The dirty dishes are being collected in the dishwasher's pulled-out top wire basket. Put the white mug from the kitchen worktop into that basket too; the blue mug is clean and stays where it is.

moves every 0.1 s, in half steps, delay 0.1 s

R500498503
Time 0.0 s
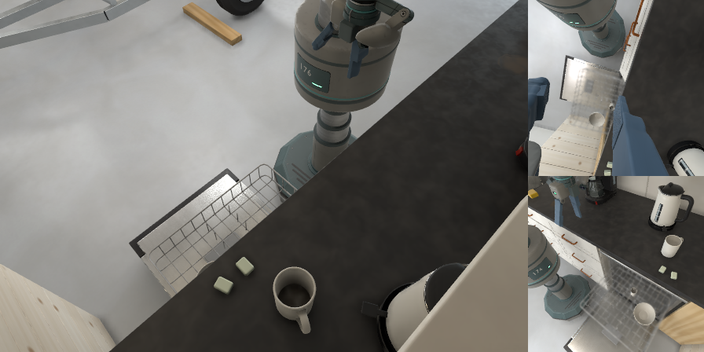C556 R541647419500600500568501427090e550539504

R497498489497498500500
R493498467494496500500
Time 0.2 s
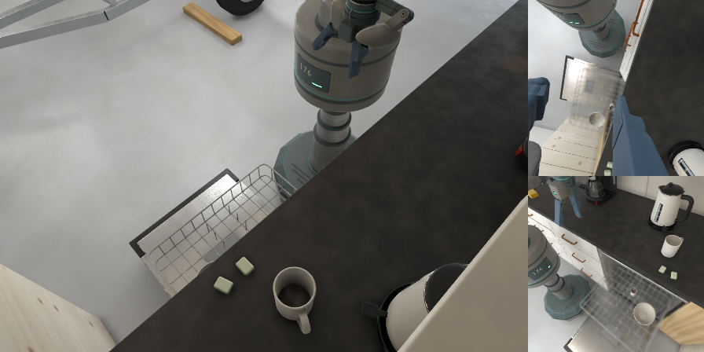C556 R541647419500600500568501427090e550539504

R489498446493494501500
R486496426489490503500
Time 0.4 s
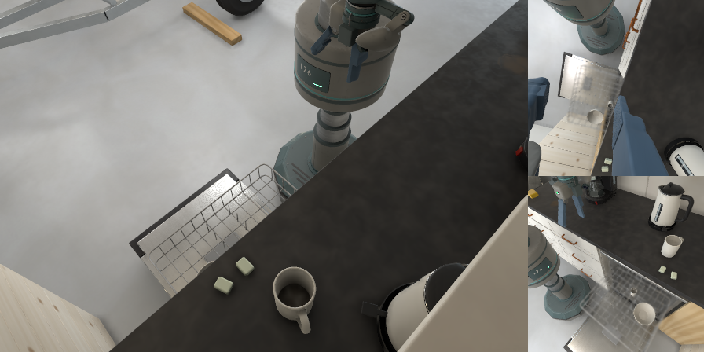C556 R541647414500600498570499428090e549539502

R484496412482484504500
R481494407477480506500
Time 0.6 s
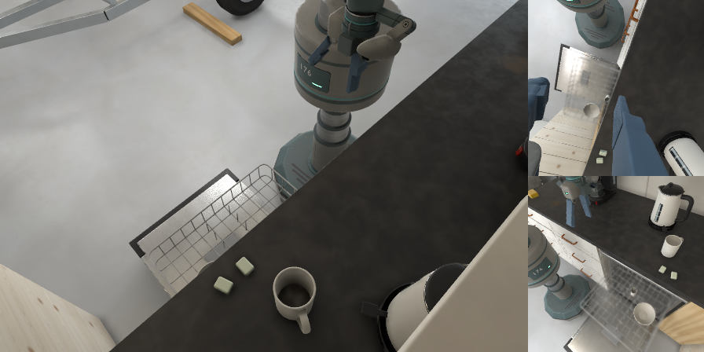C556 R539647408499600495572497430090e549541496

R479492402476478507500
R479492402474478508487
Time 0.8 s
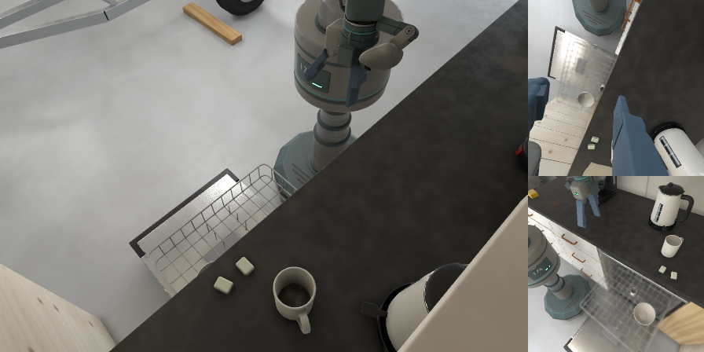C556 R537646395498599486578493438090e548542492

R481492404474478508500
R482492408473476510475
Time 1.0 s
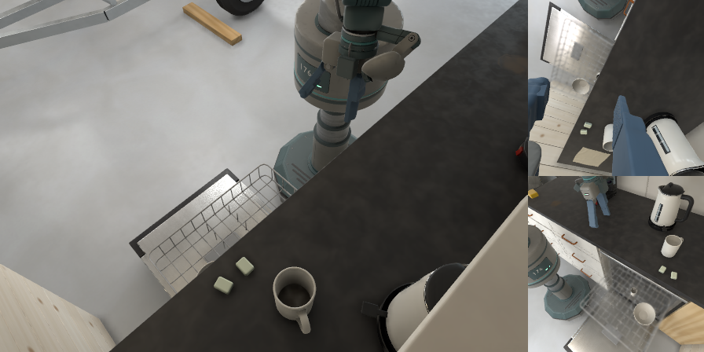C556 R535646384497597477583490445084e547544487

R481494409473476513500
R481494409473478513487
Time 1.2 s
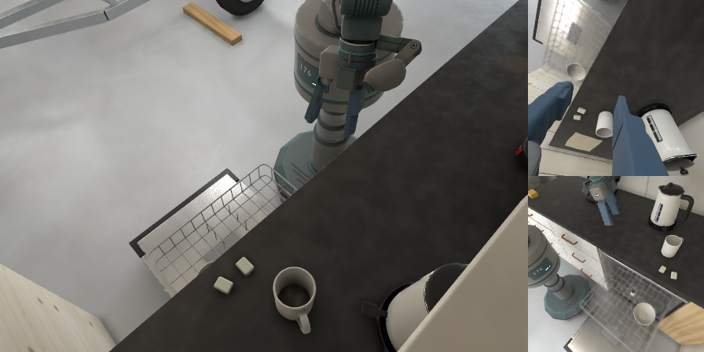C556 R533646373496595468588488454065e546545482

R481496409474478514500
R481498407473478515488
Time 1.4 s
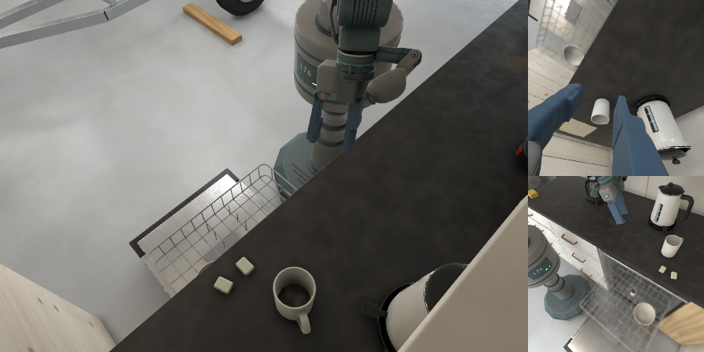C556 R531646363495591459592489463052e546547478

R481502404474480517500
R481508404476480515493
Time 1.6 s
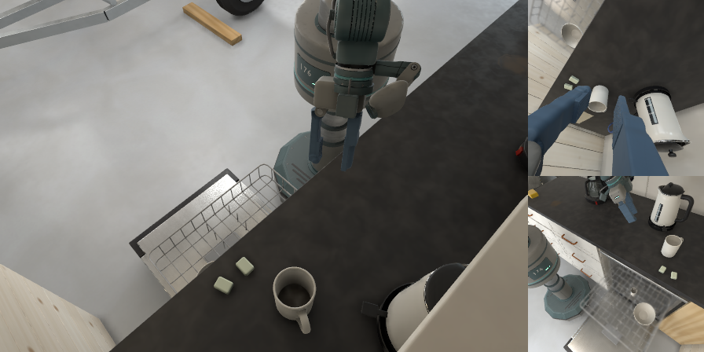C556 R529646353493587451595491471040e545550473

R482516402479482515500
R481524404479484515500
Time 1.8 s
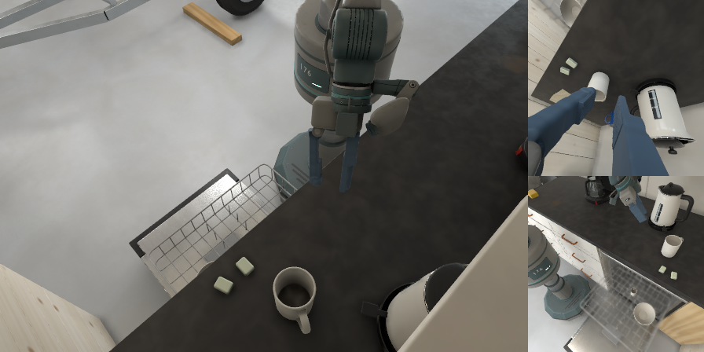C556 R528648342493582444598494479033e544554467

R485530416483488511500
R488532433490494507500
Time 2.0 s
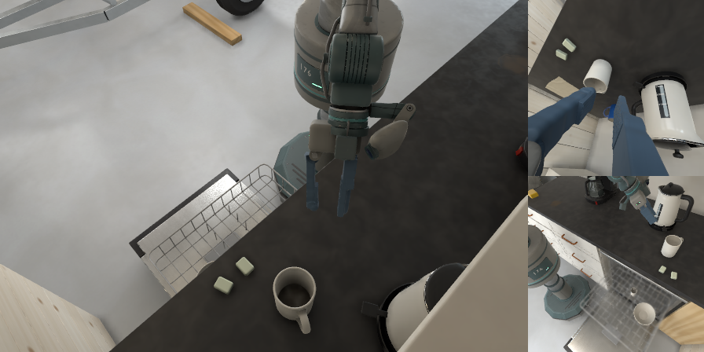C556 R526651331492578438599498485033e543559459

R490530450493498504500
R495526466
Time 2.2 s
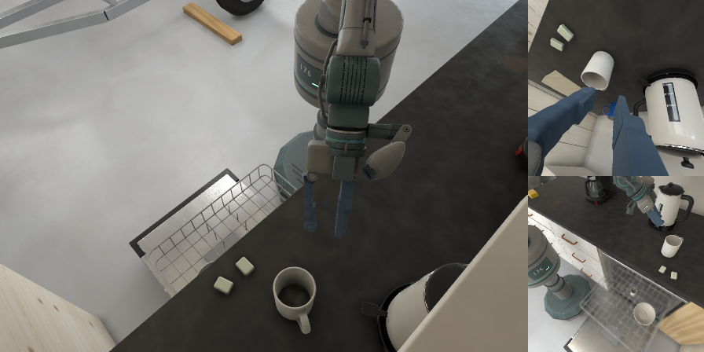C556 R525655324491577436599500486033e542564453

R497516483
hold
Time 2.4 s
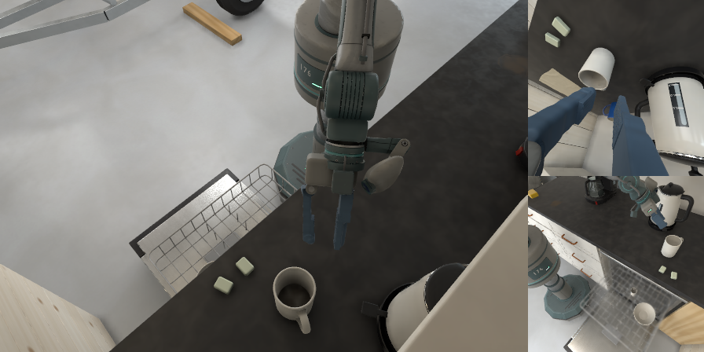C556 R524658321491576436599500486033e541568450

R500496503
hold
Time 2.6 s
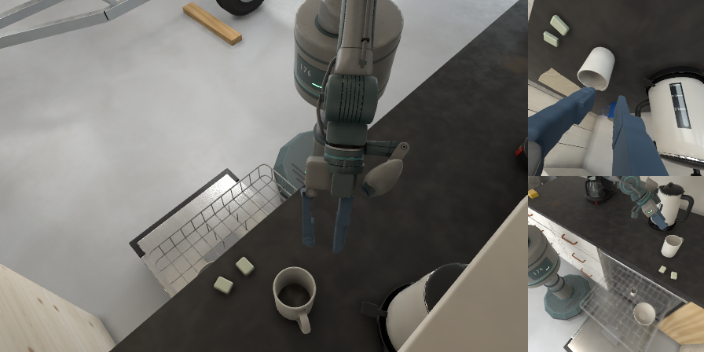C556 R524659321491576435599500486033e541569449

hold
hold
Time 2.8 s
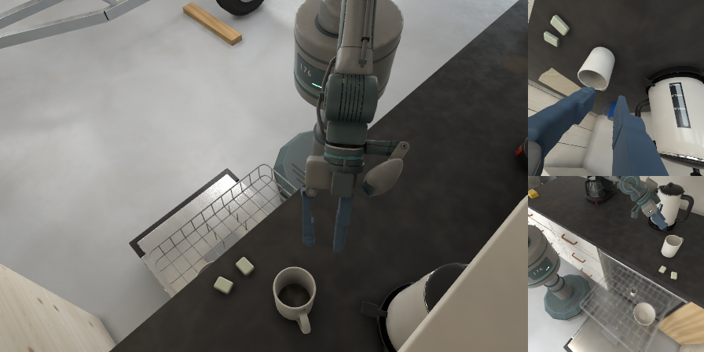C556 R524658321491576435599500486033e541568449

hold
R500494506
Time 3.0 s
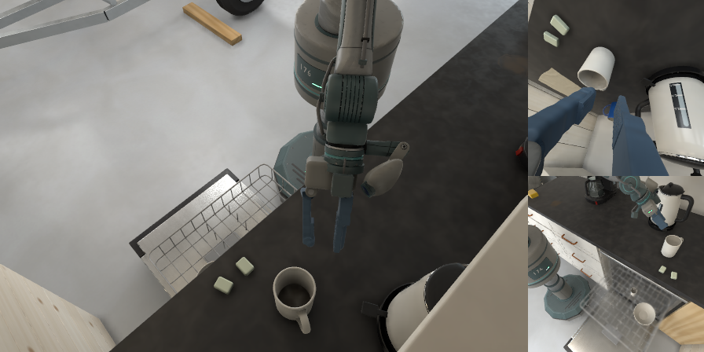C556 R524659321491576435599500486033e541569449

hold
hold
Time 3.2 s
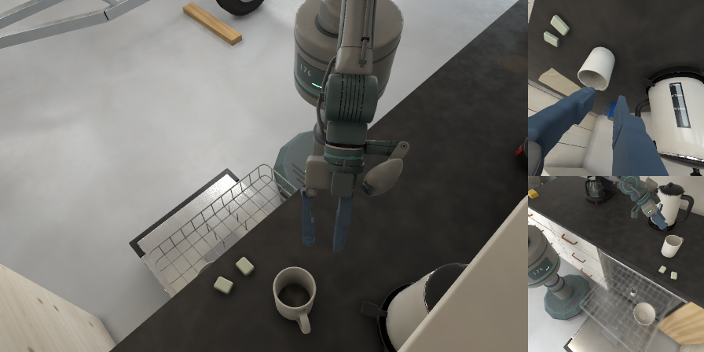C556 R524658321491576435599500486033e541568449

hold
R493512493
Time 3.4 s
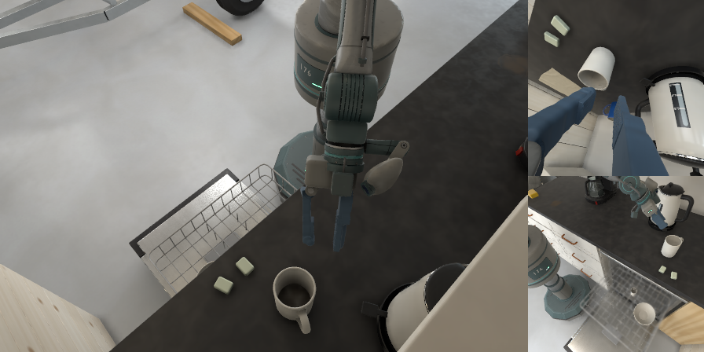C556 R524658321491576435599500486033e541568449

R485528482
R479542473500502500500
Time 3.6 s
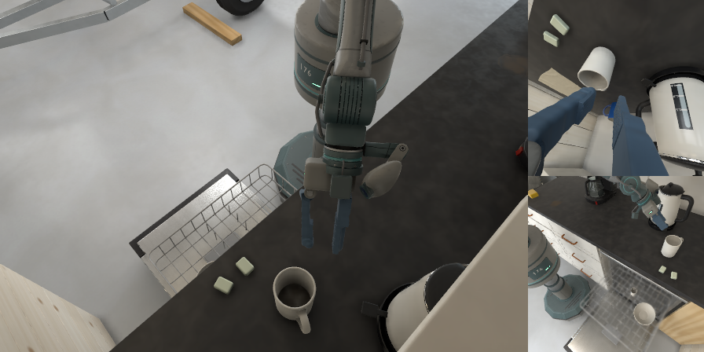C556 R523660319491576435599500486033e541569448

R479544470500502500500
R483544469500502500500
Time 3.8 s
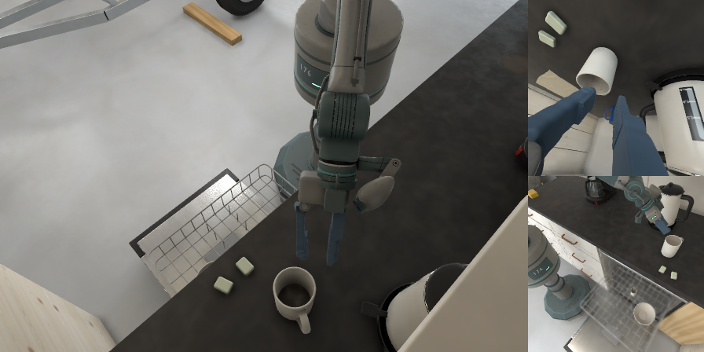C556 R521666316491576436599500485033e539574444

R487544467
R492542469
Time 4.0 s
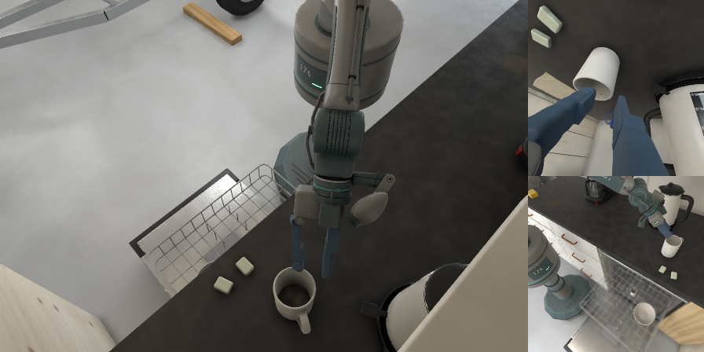C556 R519671312490576436599500485033e538579440

R493536473
R493528479
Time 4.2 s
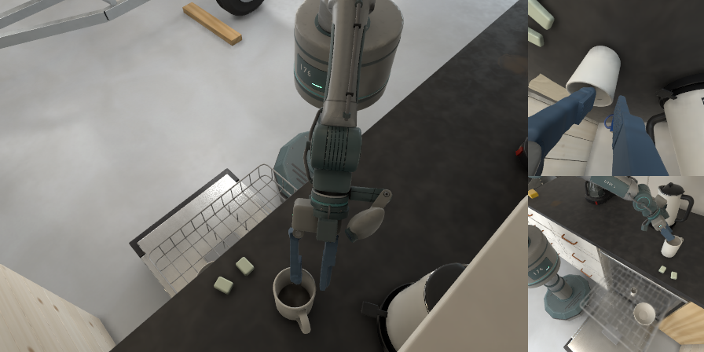C556 R518676308490576436599500485033e537584437

R493522482
R493516487
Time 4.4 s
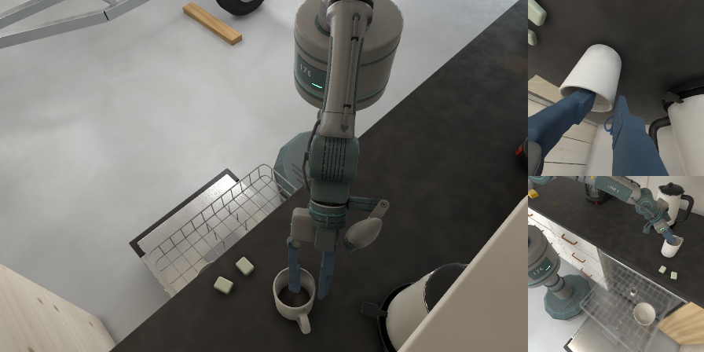C556 R517679306490576436599500485033e537588434

R494512494
R497504500
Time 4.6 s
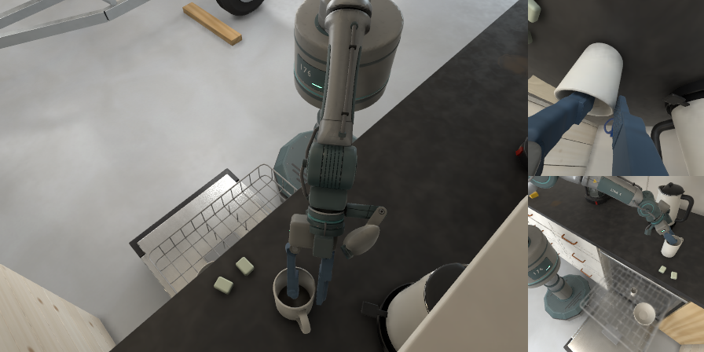C556 R517681304490576436599500485033e536592433

R500500503500502500500
hold
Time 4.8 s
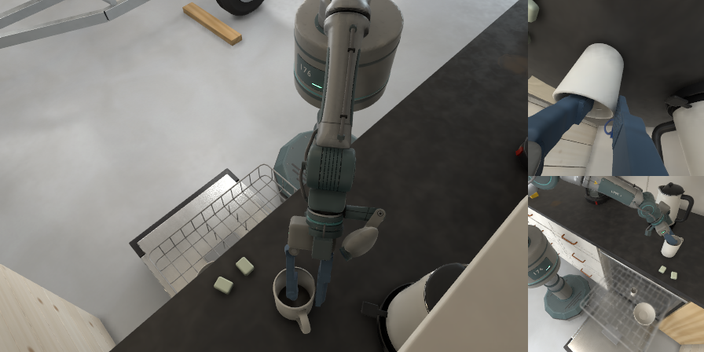C556 R516682304490576436599500485033e536593432

R500496503500500500467
hold
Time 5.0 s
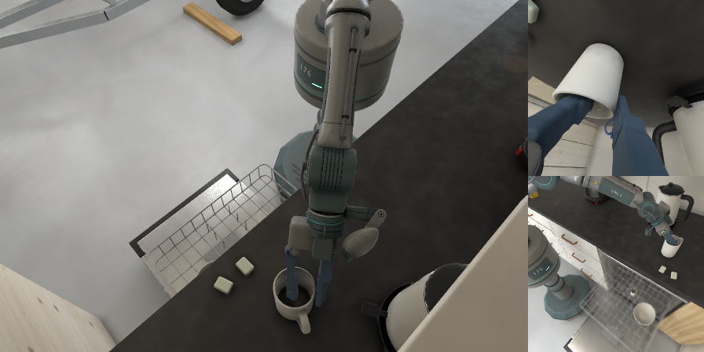C556 R517682304490576436599500484033e536593432

hold
hold
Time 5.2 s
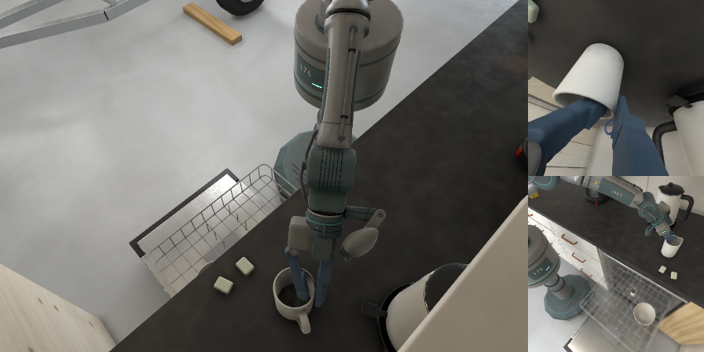C556 R516682304490576436599500484005e536593432

hold
hold
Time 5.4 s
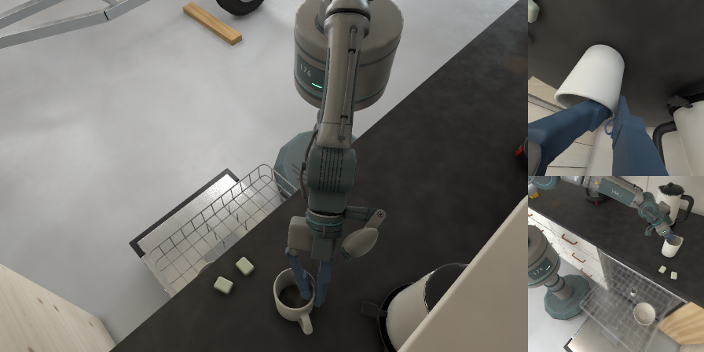C556 R516682304490576436599500484005e536593432

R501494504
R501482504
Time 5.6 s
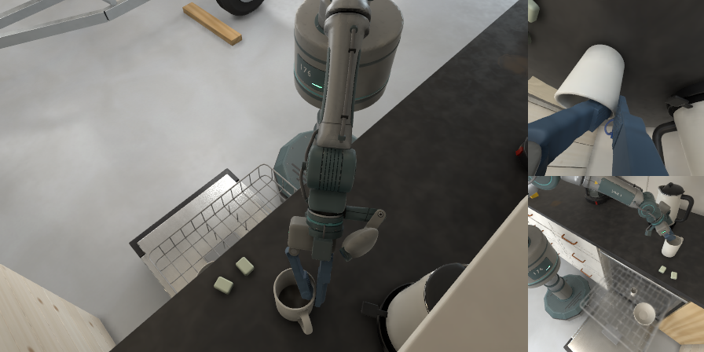C556 R516682304490576436599500484005e536593432

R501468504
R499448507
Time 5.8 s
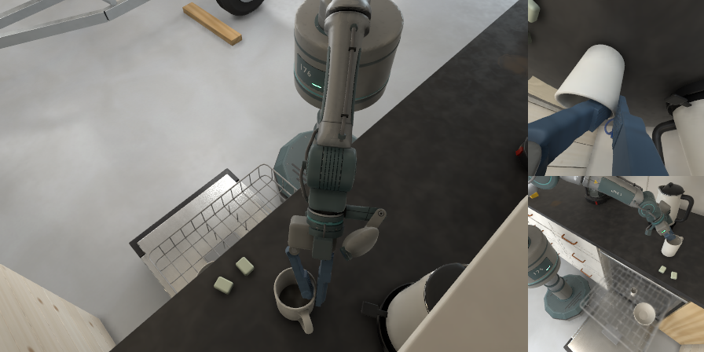C556 R517680304490576436599500484005e536592432

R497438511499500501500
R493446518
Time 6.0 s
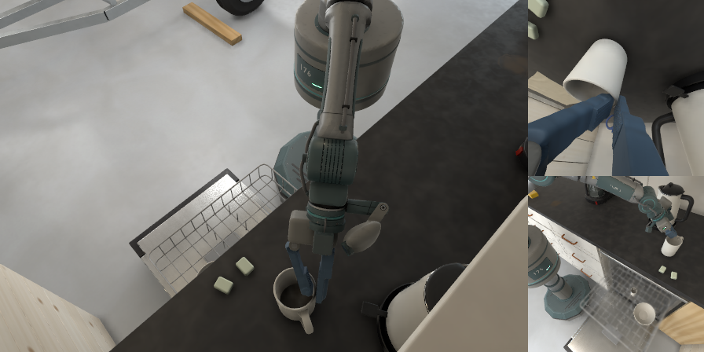C556 R516674304490576436599500484006e536590433

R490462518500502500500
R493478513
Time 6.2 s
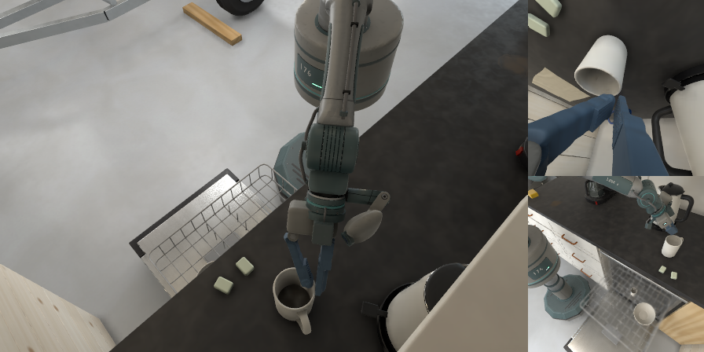C556 R515669306490576436599500484000e536586436

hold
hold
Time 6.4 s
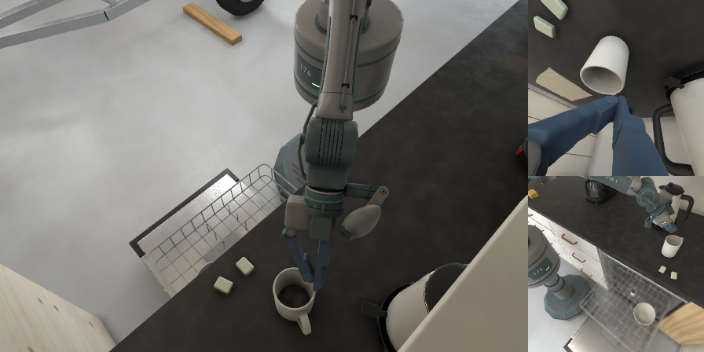C556 R515668307489576436599500483000e536584437

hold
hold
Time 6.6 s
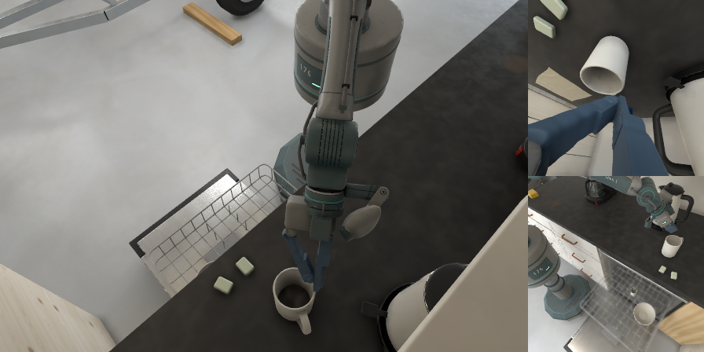C556 R515668307489576436599500483000e536584437

R501496504500500500533
hold
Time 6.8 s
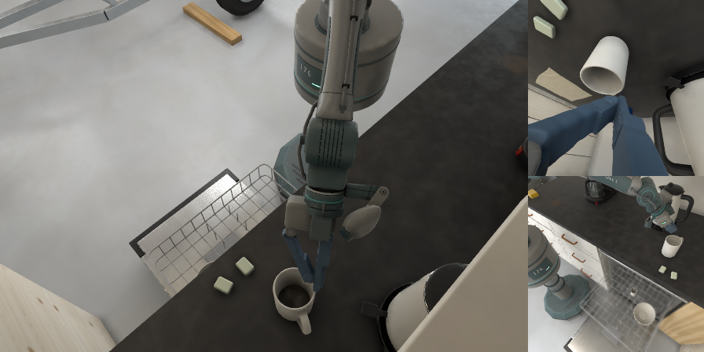C556 R515668307489576436599500483000e536584437

R500496503
hold
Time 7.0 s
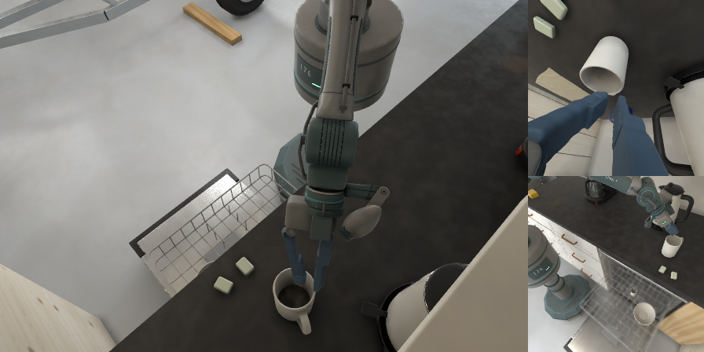C556 R515668307489576436599500483027e536584437

hold
R506508500
